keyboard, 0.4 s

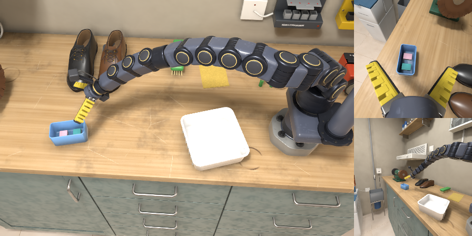R -303 739 561, -80 58 -15, -19 -1 98, 88. Camera 889, 0 82 57, 100 0 0

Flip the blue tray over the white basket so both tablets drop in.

> a13 f20 w3 e1 j1 x1
